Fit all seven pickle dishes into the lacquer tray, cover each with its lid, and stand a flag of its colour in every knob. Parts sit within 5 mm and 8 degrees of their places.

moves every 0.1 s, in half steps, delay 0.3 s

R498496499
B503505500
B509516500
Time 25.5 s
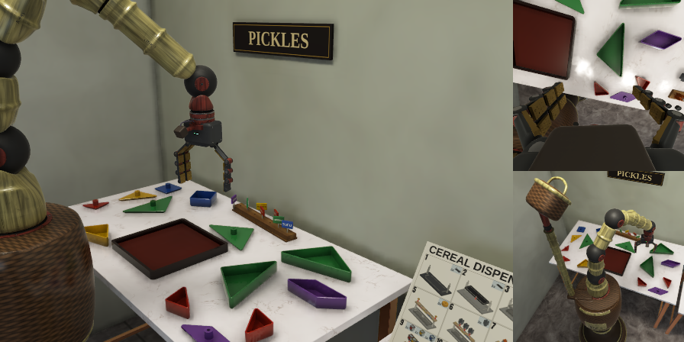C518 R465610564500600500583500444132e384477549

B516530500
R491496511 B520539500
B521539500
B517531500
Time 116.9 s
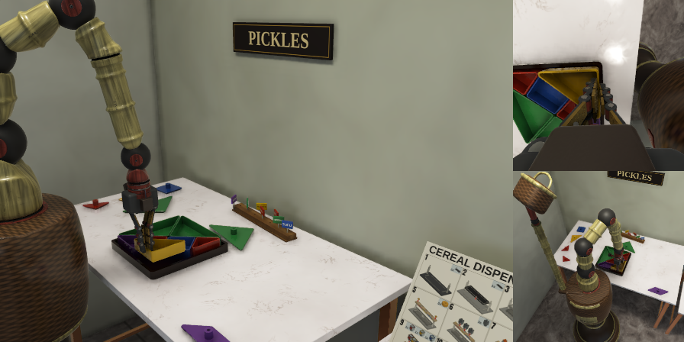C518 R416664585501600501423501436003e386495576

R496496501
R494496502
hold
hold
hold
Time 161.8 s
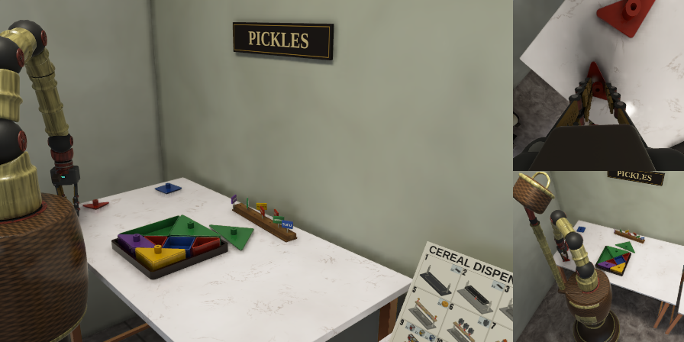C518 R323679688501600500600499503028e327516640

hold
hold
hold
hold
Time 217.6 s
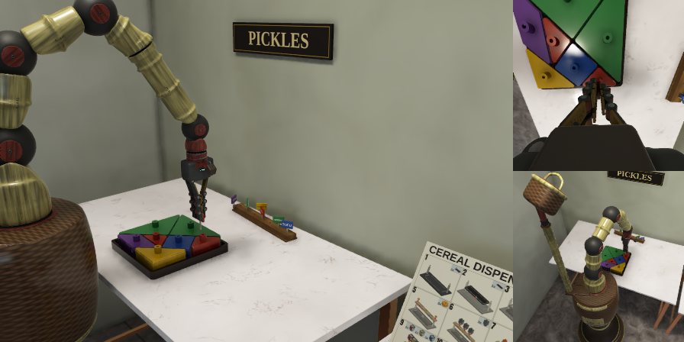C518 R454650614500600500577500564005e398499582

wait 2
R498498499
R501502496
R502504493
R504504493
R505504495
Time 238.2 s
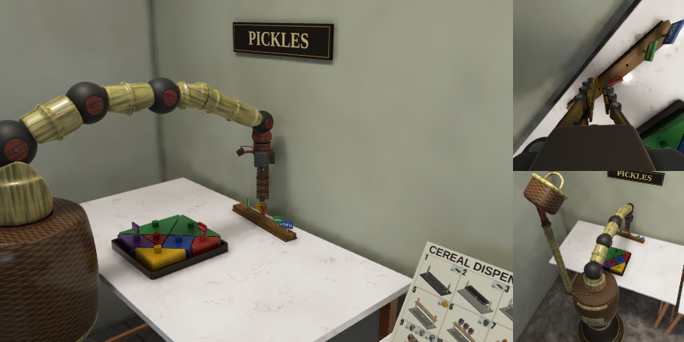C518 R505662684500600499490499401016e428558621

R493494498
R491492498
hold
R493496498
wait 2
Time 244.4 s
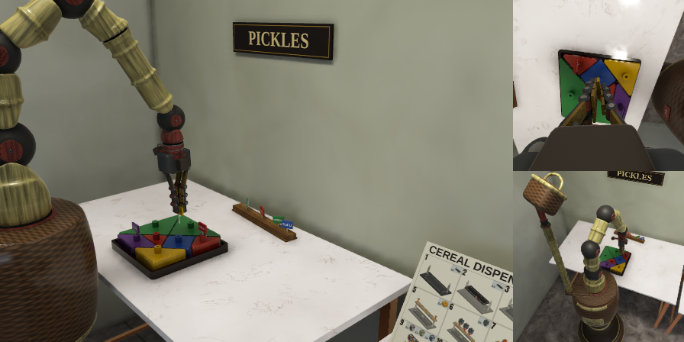C518 R436642606501600501433501426005e384488575

R478534473498508501500
R490528486
R494518493500502500500
hold
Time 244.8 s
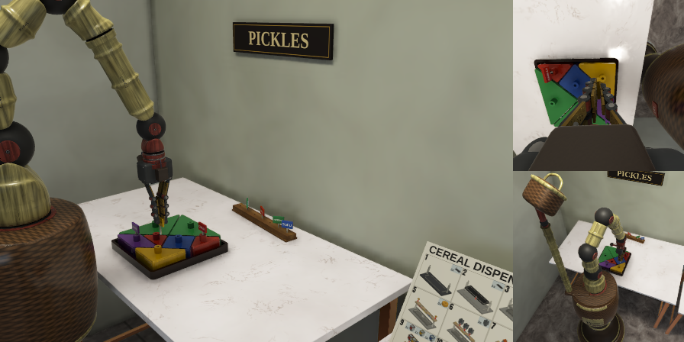C518 R425646593500600500424501435005e379486569

hold
hold
hold
hold
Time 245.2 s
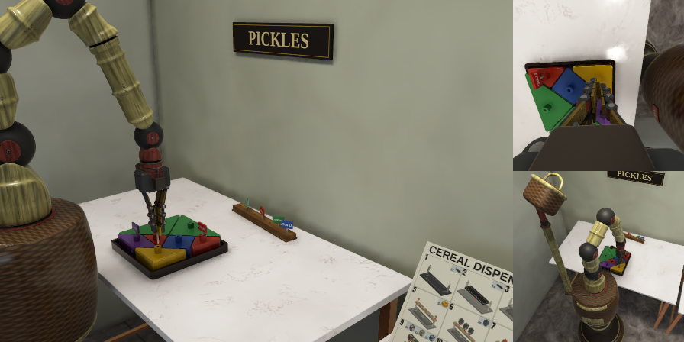C518 R424651592500600500423500436005e382488570

hold
R500498500
R502500499
hold
hold
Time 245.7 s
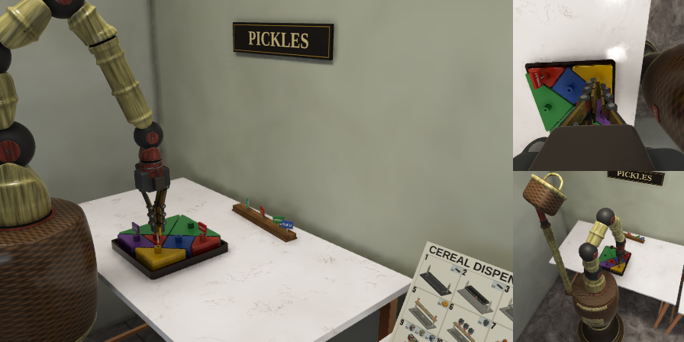C518 R424651592500600500423500436005e382488570

hold
hold
R496498501
R493502504
R491504506
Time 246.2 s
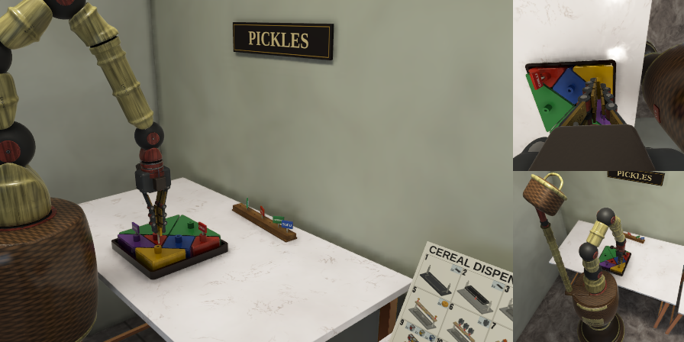C518 R424651592500600500423500436005e382489571

R491506506
R493506504
R496508499
R498508499
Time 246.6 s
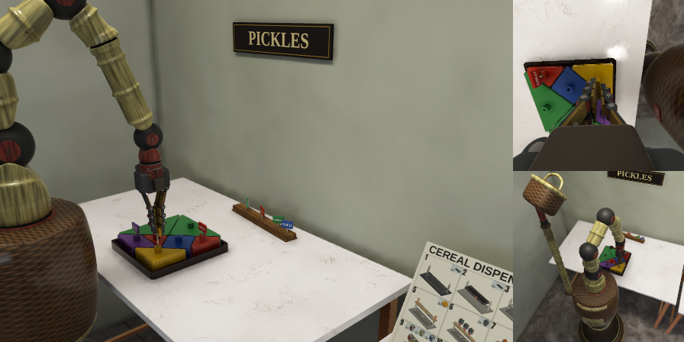C518 R424652593500600500423500436005e382489571

R499508498
R499508498
R498510499
R498510499
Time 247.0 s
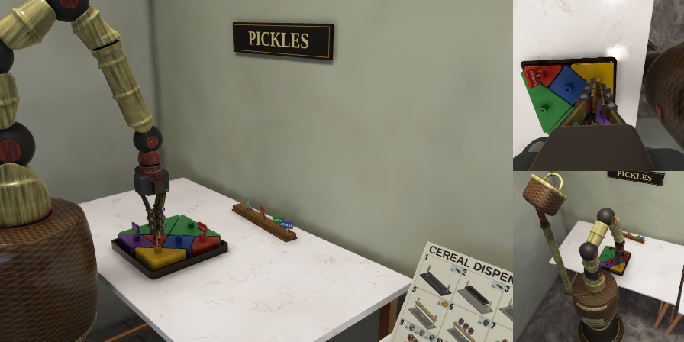C518 R423654593500600500423500436005e384491573

R498508499
R498508499
R498508499
R499508498
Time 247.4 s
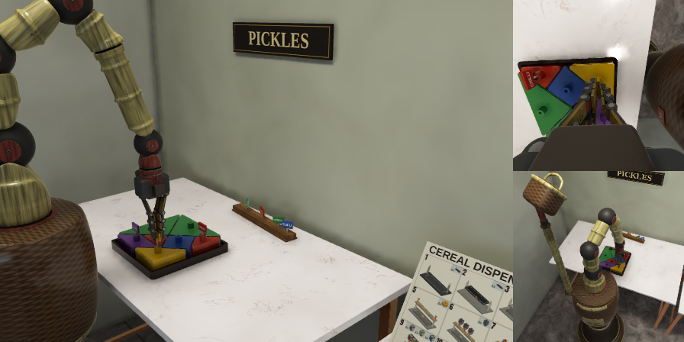C518 R423657593500600500423500436005e386492573

R499504498
R498500499500500500513
hold
hold
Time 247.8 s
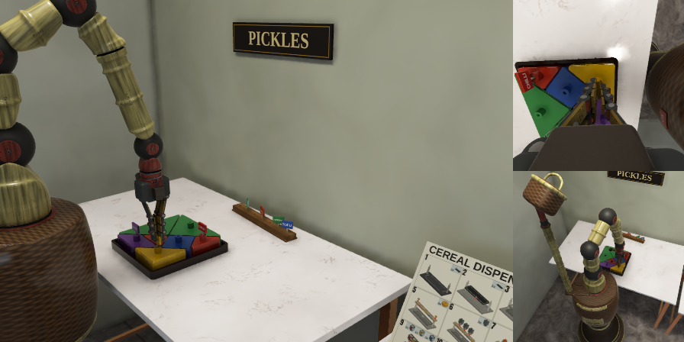C518 R423659593500600500423500436005e387493574

hold
hold
hold
hold
hold
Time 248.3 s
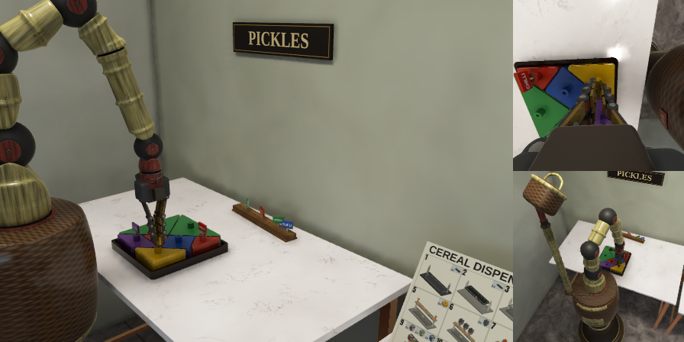C518 R423659593500600500423500436014e388494574

hold
hold
R500488500
R500478500
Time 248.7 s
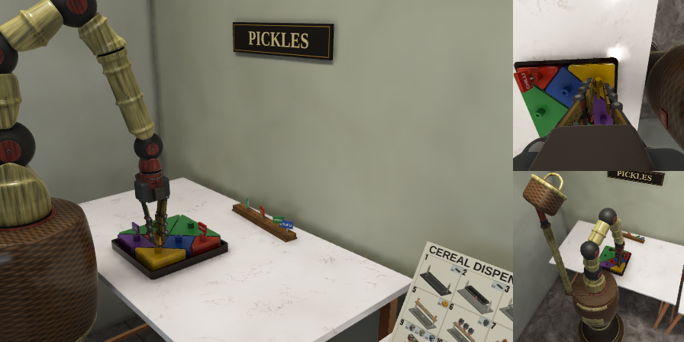C518 R423659593500600500423500436019e388494574

R498464499
R498456499
R500464500500498500500
R507482504
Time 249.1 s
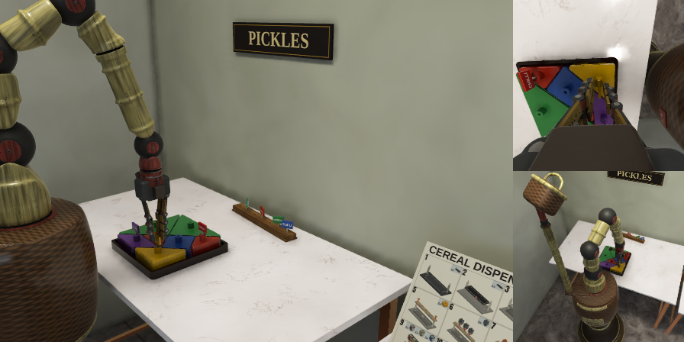C518 R423657593500600500423500436019e386492574

R525494516500496500500
R548496531500492500500
R570498543500486500500
R585498554500484500500
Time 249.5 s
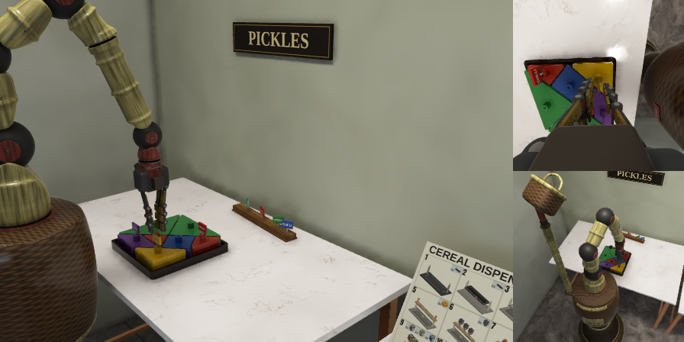C518 R423651594500600500424500435019e382489572

R593498560500482500500
R595496561502480499500
R595496561502480499500
R593496560501480498500
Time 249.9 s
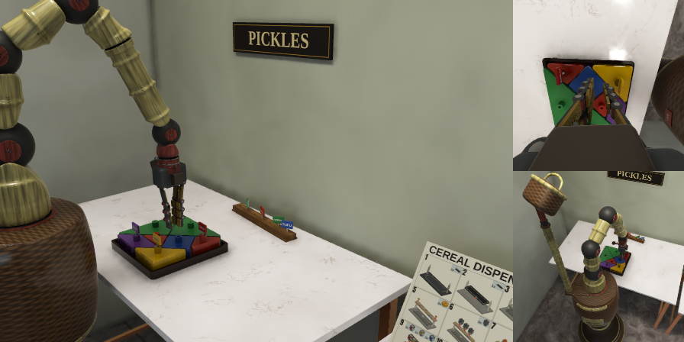C518 R437651602500600500430500429019e390492577

R593496560501480498500
R593496560501480498500
R593498562501480498500
R593498562501480498500
